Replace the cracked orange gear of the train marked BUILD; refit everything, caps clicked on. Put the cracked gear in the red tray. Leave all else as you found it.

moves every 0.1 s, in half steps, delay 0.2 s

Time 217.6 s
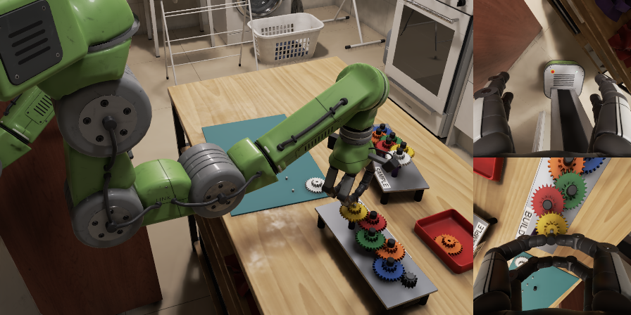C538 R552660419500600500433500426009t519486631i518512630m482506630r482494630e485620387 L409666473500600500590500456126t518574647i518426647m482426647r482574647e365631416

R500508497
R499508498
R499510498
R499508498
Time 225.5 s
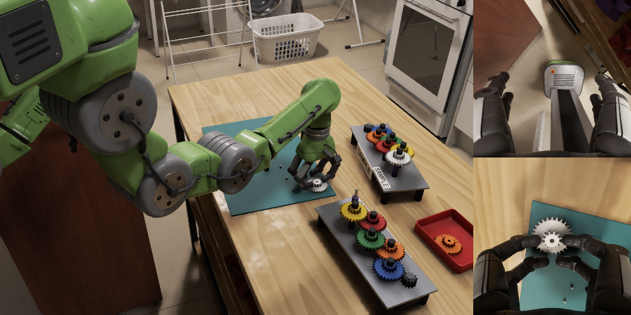C538 R542691467500600500412500452026t519478630i518521630m482511631r482489630e489629411 L409666473500600500590500456126t518574647i518426647m482426647r482574647e365631416

Rt500502501m500497500r500502500
Rt500506499i500495499m500496497r500504497
Rt500509497i500490496m500491494r500509494
Rt500510496i500486494m500488492r500512492
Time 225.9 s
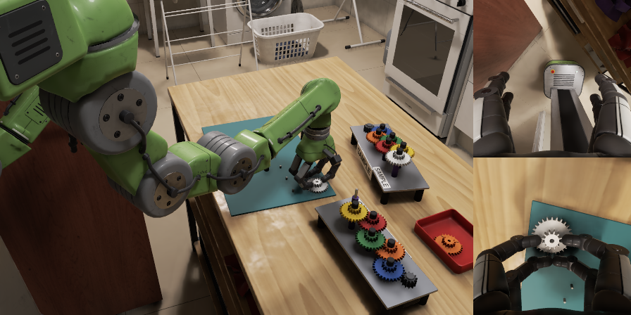C538 R542691467500600500413500452026t519479630i518521630m482507631r482493631e489629411 L409666473500600500590500456126t518574647i518426647m482426647r482574647e365631416

hold
Rt500509497i500487495r500511494
R499498498
R499484498
R498466497
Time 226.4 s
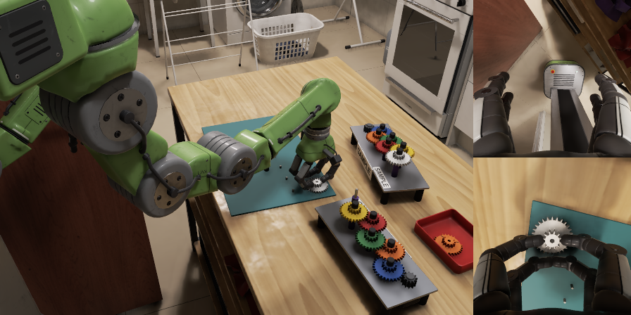C538 R542690467500600500413500451021t519482630i518519630m482506629r482495629e489629411 L409666473500600500590500456126t518574647i518426647m482426647r482574647e365631416

R499448496
R503440490500502500500
R513436474500512500500
R522434457500522500500
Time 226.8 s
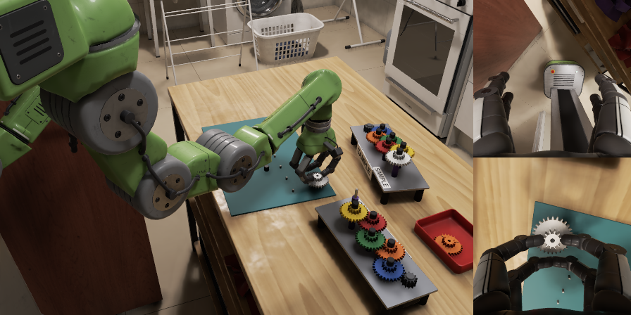C538 R542682466500600500412500452020t519483630i518519630m482506630r482495629e489627410 L409666473500600500590500456126t518574647i518426647m482426647r482574647e365631416

R529430446500530500500
R534428437498532501500
R534436434498534501500
R534444434498534501500
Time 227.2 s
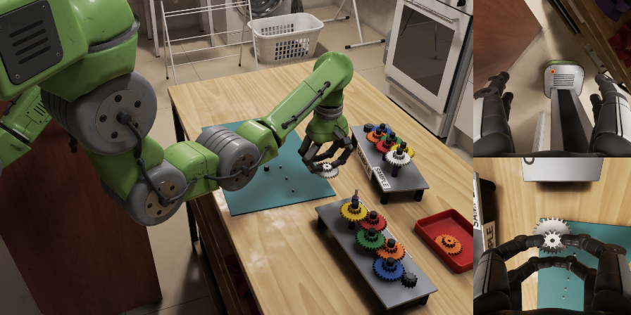C538 R548668456500600501405500469020t519483630i518519630m482506630r482495629e491622406 L409666473500600500590500456126t518574647i518426647m482426647r482574647e365631416

R534454434497534500500
R534462434497534500500
R527472448498528501500
R518480462500520500500
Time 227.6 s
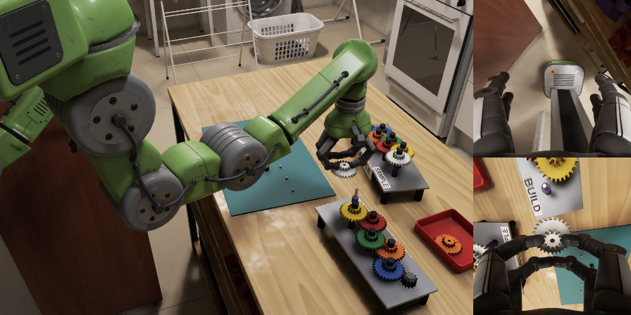C538 R556658442500600500400500494020t519483630i518519630m482506630r482495629e494618400 L409666473500600500590500456126t518574647i518426647m482426647r482574647e365631416

R509488480
Re502484499
R497496500497500500500
hold
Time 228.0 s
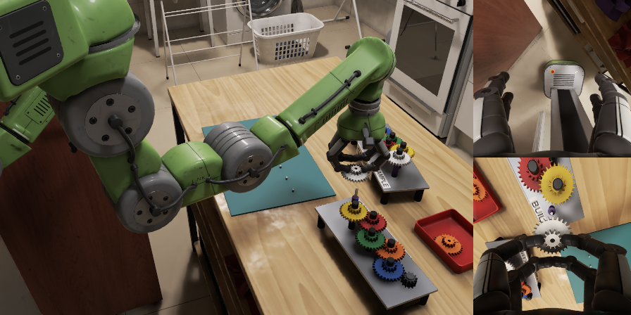C538 R559656437500600501400500503020t519483630i518519630m482506630r482495629e496616398 L409666473500600500590500456126t518574647i518426647m482426647r482574647e365631416

R497498500500500500500
hold
hold
hold
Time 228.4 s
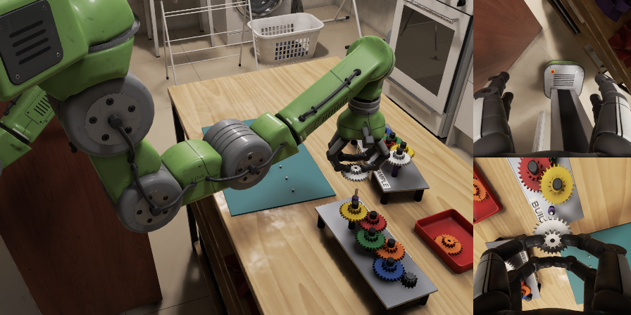C538 R559656438500600500400500503020t519483630i518519630m482506630r482495629e496615399 L409666473500600500590500456126t518574647i518426647m482426647r482574647e365631416

R496498495
R497500490500498500500
R497502487
R497502487500498500500
R497502490500498500500
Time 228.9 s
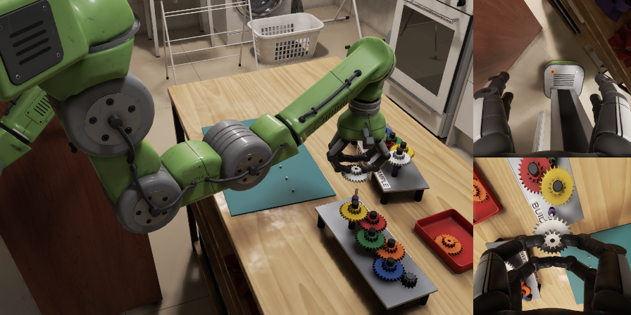C538 R559656436500600500400500502020t519483630i518519630m482506630r482495629e495616398 L409666473500600500590500456126t518574647i518426647m482426647r482574647e365631416

R497502490500498500500
R497502487500498500500
R497502487500498500500
R497502487500498500500
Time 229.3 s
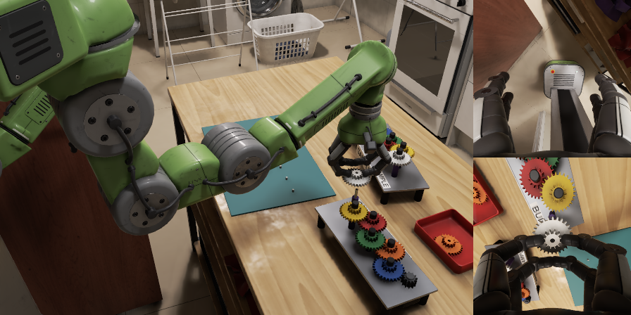C538 R558657434500600500400500500020t519483630i518519630m482506630r482495629e495616397 L409666473500600500590500456126t518574647i518426647m482426647r482574647e365631416

R497502490500498500500
R497502490500498500500
R497502490500496500500
R498504488
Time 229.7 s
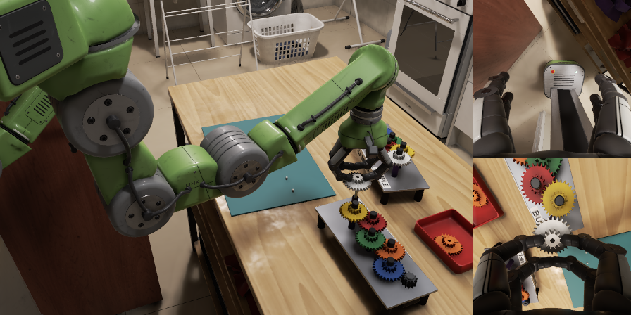C538 R558658432500600500400500499020t519483630i518519630m482506630r482495629e494617395 L409666473500600500590500456126t518574647i518426647m482426647r482574647e365631416

R497506490
R497508492
R498508497
R499508498
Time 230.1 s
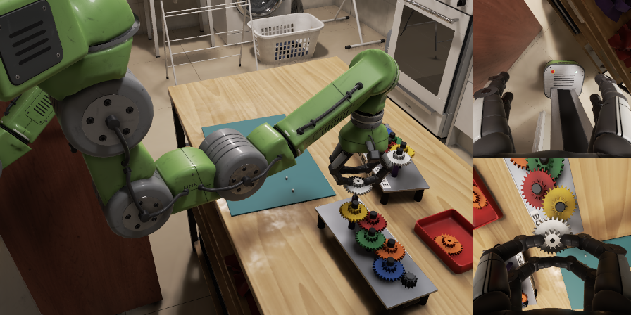C538 R558659430500600500400500497020t519483630i518519630m482506630r482495629e493618394 L409666473500600500590500456126t518574647i518426647m482426647r482574647e365631416

R497508500
R497510500
R497510500
R499508498
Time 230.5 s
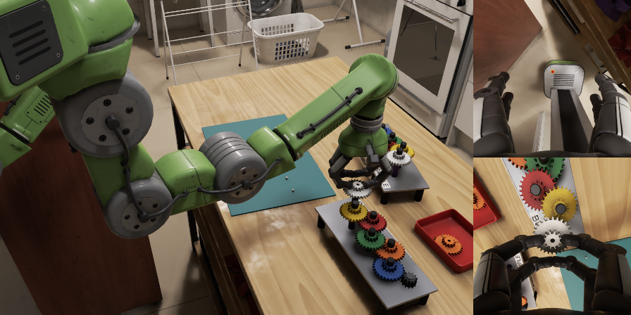C538 R558661430500600500400500497020t519483630i518519630m482506630r482495629e493620394 L409666473500600500590500456126t518574647i518426647m482426647r482574647e365631416

R499508498
R497510500
R497510500
R497510500
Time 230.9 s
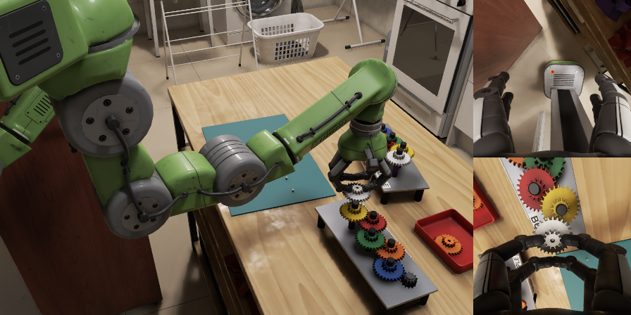C538 R558664430500600500400500497020t519483630i518519630m482506630r482495629e493621394 L409666473500600500590500456126t518574647i518426647m482426647r482574647e365631416

R499510498
hold
hold
hold
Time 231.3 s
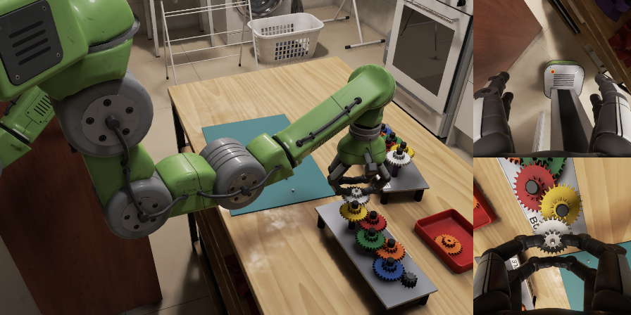C538 R558666430500600500400500497020t519483630i518520630m482506630r482495629e493622394 L409666473500600500590500456126t518574647i518426647m482426647r482574647e365631416

Rt500506497i500489495m500491495r500508495
Rt500502499i500496499m500497499r500503499
Rt500499500i500501500m500501500r500499500
Rt500498500r500499500
Rt500498500i500502500m500502499r500498499
Rt500497500i500502500m500502499r500498499
Rt500495501i500505501m500507500r500494500
Rt500495501i500506501m500511501r500489501
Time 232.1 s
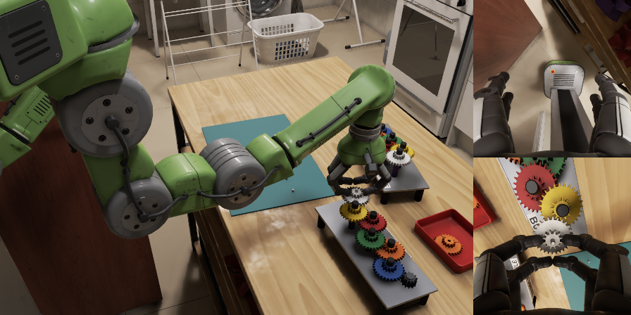C538 R558666430500600500400500497024t519481630i518521630m482508629r482492629e493622394 L409666473500600500590500456126t518574647i518426647m482426647r482574647e365631416

Ri500506501r500490501
Ri500506501r500493501
Rt500497501i500506501m500505500r500495501
Rt500492502i500510500m500507500r500493500
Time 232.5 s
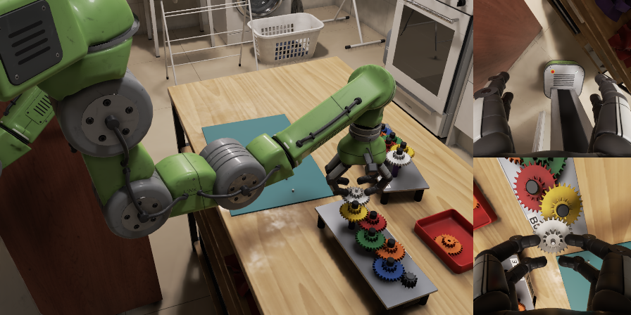C538 R558666430500600500400500497033t519477630i518526630m482518630r482482630e493622394 L409666473500600500590500456126t518574647i518426647m482426647r482574647e365631416

Ri500510500
Rt499493502r500495500
R496498498t499496501i500505501
R497482500t500495499i500498501
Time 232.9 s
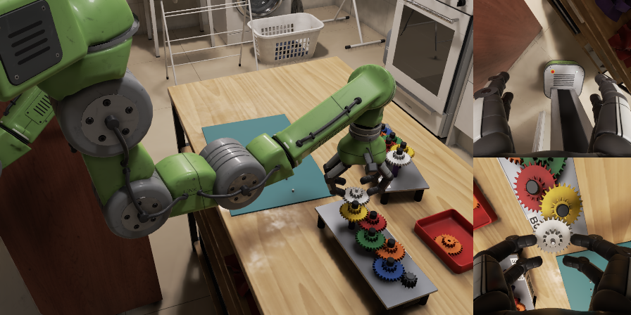C538 R558666430500600500400500497048t518470631i518535630m482524631r482476630e493622394 L409666473500600500590500456126t518574647i518426647m482426647r482574647e365631416

R496462501t500502499
R486452514500494500500i500495500
R470456529500488500500t500505500m500498500r500502500
R450476553500478500500t500505500
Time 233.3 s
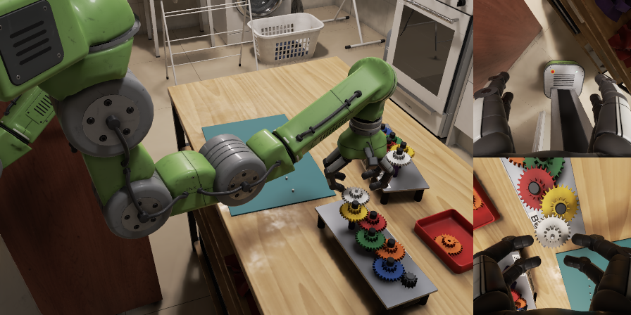C538 R557660431500600500400500496047t518470631i518534631m482525631r482475630e493619395 L409666473500600500590500456126t518574647i518426647m482426647r482574647e365631416

R434500568500470500500t500505500m500497500r500503500
R429520577500466500500
R429532577500466500500t500503500m500497500r500503500
R429538577500466500500t500502500e470518524
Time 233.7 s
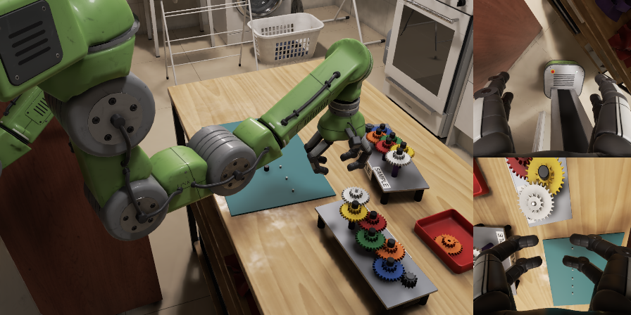C538 R546659444500600500403500477040t518475631i518532631m482522630r482477630e487619399 L409666473500600500590500456126t518574647i518426647m482426647r482574647e365631416

R431538573500468500500t500502500m500497500r500503500
R429540575503468500500t500503500
R429540575503468500500m500499500
R431540573501468502500t500499500i500499500m500499500r500501500
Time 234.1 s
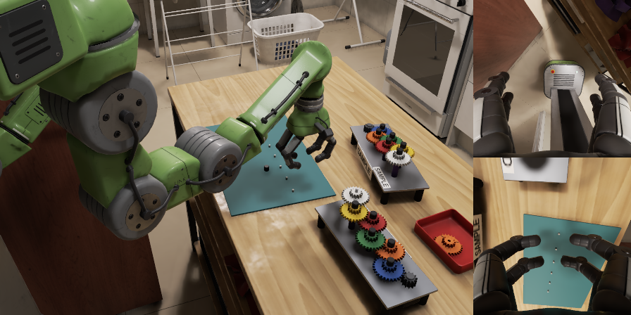C538 R531667460500600499411500455038t518478631i518532631m482520630r482480630e481622404 L409666473500600500590500456126t518574647i518426647m482426647r482574647e365631416

R432540575501468502500t500501499i500494498m500495498r500505498
R434542571503470500500t501500500i500498500m500500501r500500501
R439540564502472499500t500502500i500494500m500501500
R453532550502478499500r500497501
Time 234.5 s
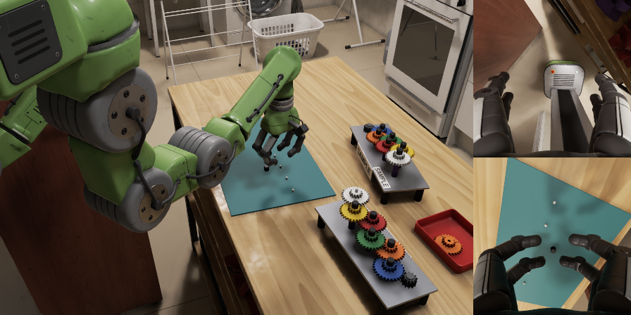C538 R517676476500600499424499435033t518479630i518528630m482517630r482483630e477626411 L409666473500600500590500456126t518574647i518426647m482426647r482574647e365631416

R468520533503486500500i500495500
R484510515503492500500i500495500
R495502504i500495500
Ri500499500m500499500r500501500
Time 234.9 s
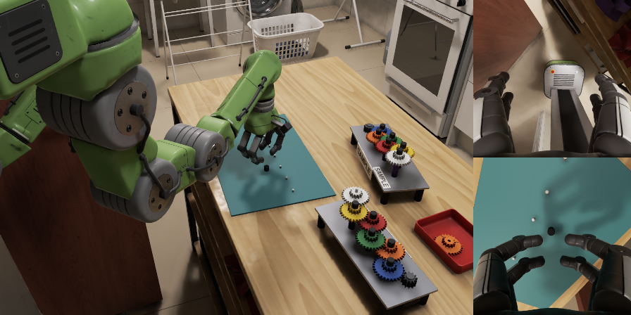C538 R510681484500600499432500427027t518480631i518524630m482519630r482480631e475627416 L409666473500600500590500456126t518574647i518426647m482426647r482574647e365631416

Rt500503499i500496498m500495498r500506498
R499502498t500501500i500498500m500500501r500501500
R499516498r500499500
R499534498t500499501m500503501
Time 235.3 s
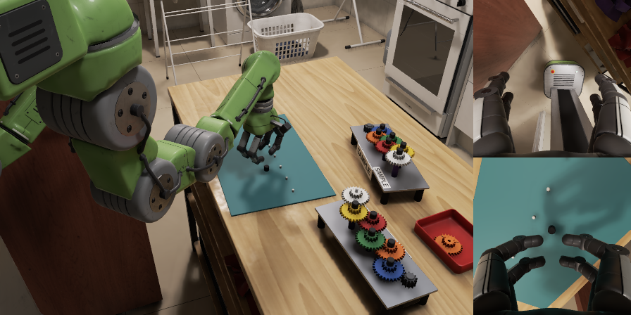C538 R510682484500600500432500427022t518482630i518520629m482517629r482484630e475627416 L409666473500600500590500456126t518574647i518426647m482426647r482574647e365631416

R499542498
R499538498t500502500i500498500m500497500r500503500
R499524498t500505500i500495500m500495500r500505500
R499512498t500505500
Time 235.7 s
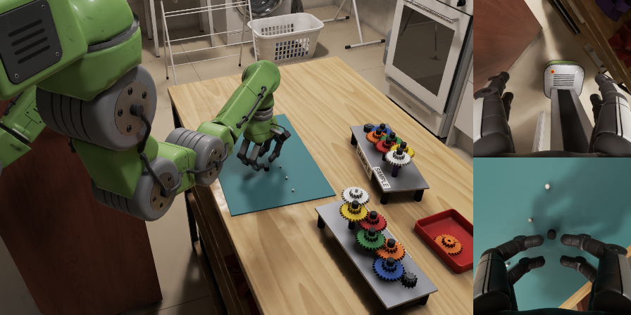C538 R510689484500600499432500427022t518481631i518519630m482519631r482481630e475630415 L409666473500600500590500456126t518574647i518426647m482426647r482574647e365631416

Rt500504500i500495500m500495500r500505500
Rt500503500i500495500m500495500r500505500
Rt500503500i500495500m500495500r500505500
Rt500498499i500501500m500495500r500505500
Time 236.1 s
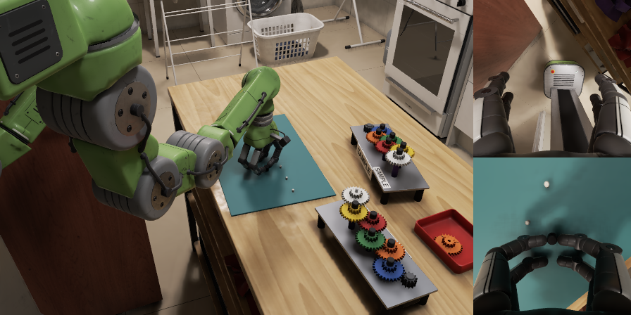C538 R510691484500600500432500427012t518486631i518514631m482513631r482487630e475630415 L409666473500600500590500456126t518574647i518426647m482426647r482574647e365631416

Rm500495500r500505500
Ri500501499m500495500r500505500
Rt500501500i500499500m500499500r500500499
Rt500504499i500495498m500497498r500502498
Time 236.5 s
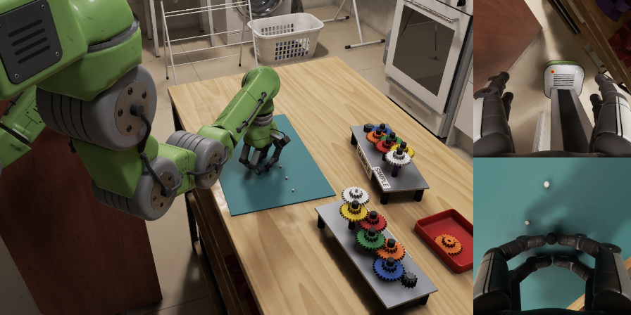C538 R510691484500600500432500427014t518485630i518515631m482507631r482493631e475630415 L409666473500600500590500456126t518574647i518426647m482426647r482574647e365631416

Rt500503500i500498500m500497499r500503500
Rt500501500i500499500m500499499r500500501
Rt500502499i500497498m500496498r500503499
Rt500504498i500493496m500493496r500505496
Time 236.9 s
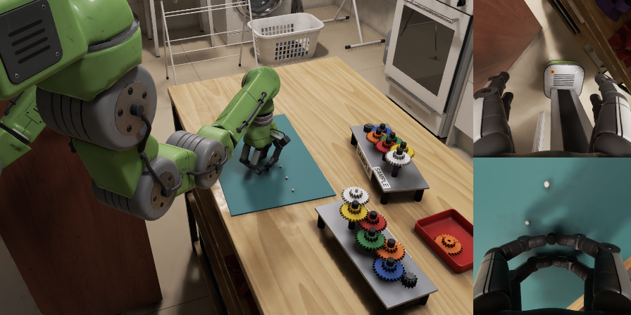C538 R510691484500600500432500427011t518486631i518514631m482507631r482493631e475630415 L409666473500600500590500456126t518574647i518426647m482426647r482574647e365631416

R499496498
R499478498t500505498r500506497
R502460496i500494498
R508448488500504500500
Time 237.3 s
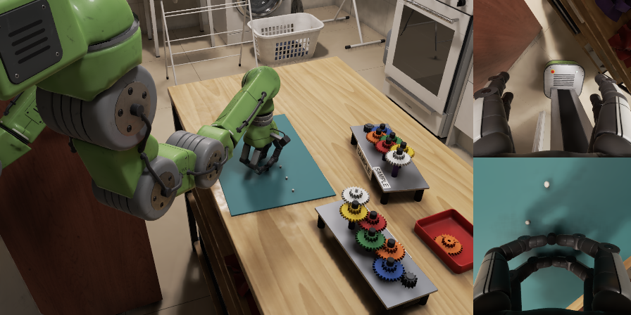C538 R510690484500600500432500427009t518487630i518513630m482505630r482493630e475630415 L409666473500600500590500456126t518574647i518426647m482426647r482574647e365631416

R518446475500510500500
R539446456500520500500
R555450438500528500500
R565452428498534501500
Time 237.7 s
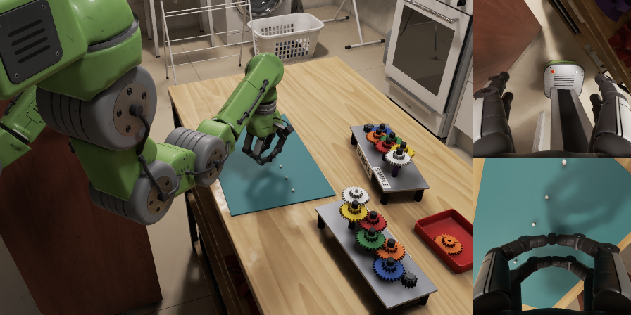C538 R514679479501600501427501432009t518488630i518513631m482505630r482494630e476627412 L409666473500600500590500456126t518574647i518426647m482426647r482574647e365631416

R567454424498536501500
R569456422498536501500
R569458422498536501500
R569458422497536500500
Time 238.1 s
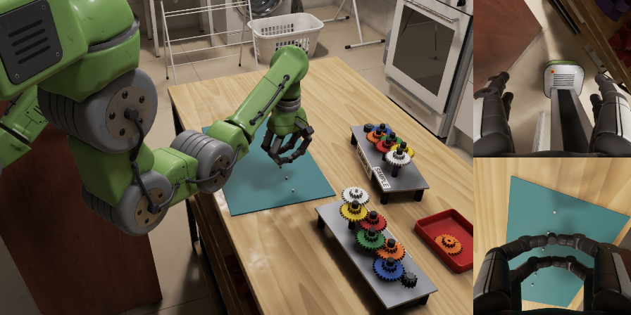C538 R528669464500600501412501452009t518488630i518513631m482505630r482494630e480625406 L409666473500600500590500456126t518574647i518426647m482426647r482574647e365631416

R570458421497536500500
R570458421499536498500
R570460421500534500500
R569472422498534501500
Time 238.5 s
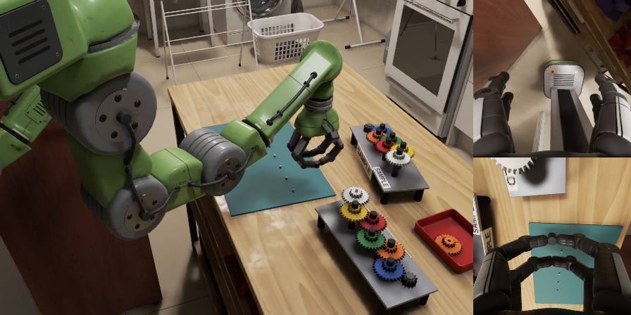C538 R543661449500600501403500476009t518488630i518513631m482505630r482494630e486620400 L409666473500600500590500456126t518574647i518426647m482426647r482574647e365631416

R565484428497534500500
R551492442499528498500
R534496460499518498500
R515498478499510498500
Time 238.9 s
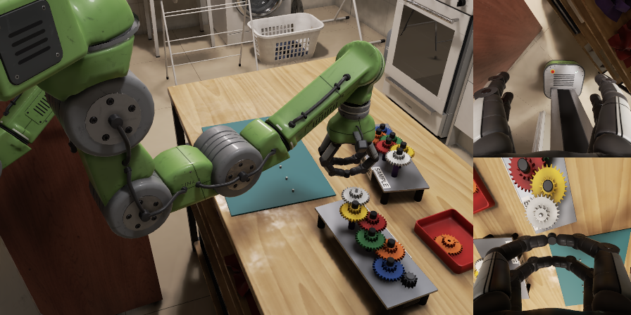C538 R556657434500600500400500499009t518488630i518513631m482505630r482494630e493617396 L409666473500600500590500456126t518574647i518426647m482426647r482574647e365631416

hold
hold
hold
hold
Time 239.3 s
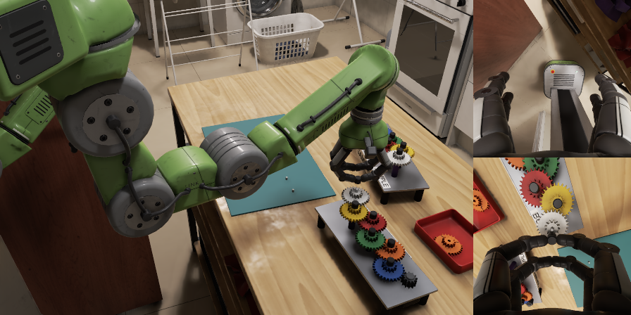C538 R558657431500600500400500503009t518488630i518513631m482505630r482494630e494617395 L409666473500600500590500456126t518574647i518426647m482426647r482574647e365631416

hold
hold
R497498500
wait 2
R496500498
R496504495
R498506494
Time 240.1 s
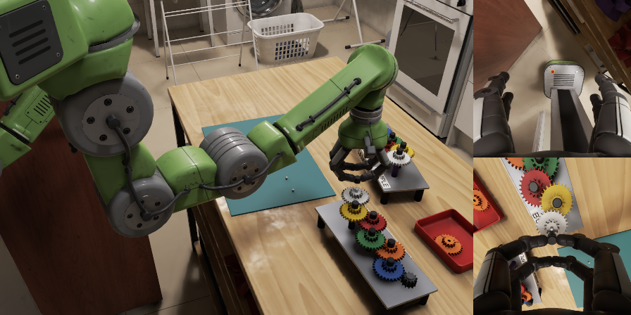C538 R558657431500600500400500503009t518488630i518513631m482505630r482494630e494618395 L409666473500600500590500456126t518574647i518426647m482426647r482574647e365631416

R498506494
R498508494
R498508494
R499508496
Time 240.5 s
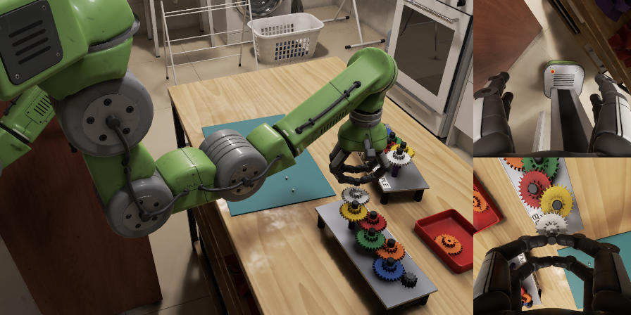C538 R558658431500600500400500503009t518488630i518513631m482505630r482494630e493619395 L409666473500600500590500456126t518574647i518426647m482426647r482574647e365631416

R498508497
R498510497
R497510500
R497506500
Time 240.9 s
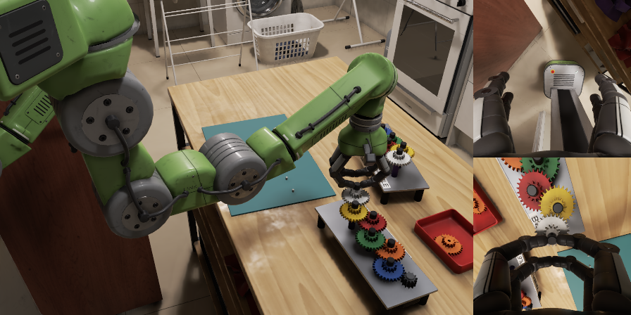C538 R558661430500600500400500503009t518488630i518513631m482505630r482494630e493620394 L409666473500600500590500456126t518574647i518426647m482426647r482574647e365631416

hold
hold
R497504500t500507496i500490494m500491494r500509494
R497510500t500509495i500486492m500487492r500513492
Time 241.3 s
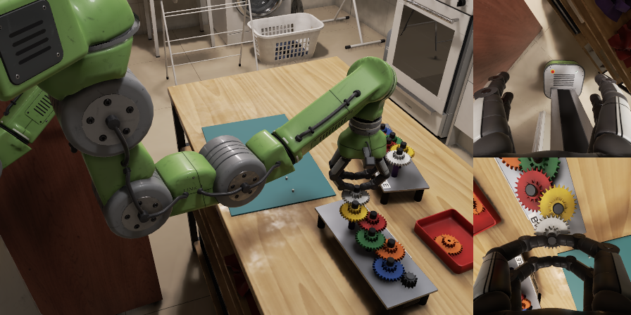C538 R558662430500600500400500503009t518488630i518513631m482505630r482494630e493621394 L409666473500600500590500456126t518574647i518426647m482426647r482574647e365631416

R497514500m500486491r500513491
R497516500t501509495i500486493r500514491
Ri500486494
hold
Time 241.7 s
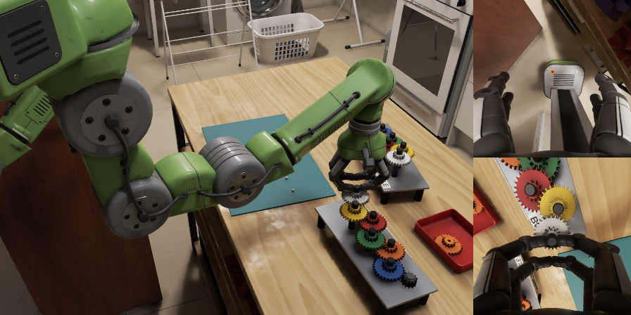C538 R558663430501600500400501503008t518488629i518512629m482505630r482494630e493622394 L409666472500600500590500456126t518574647i518426647m482426647r482574647e365631416

R496504498501500502500
R496498498
R498494497
R496490498
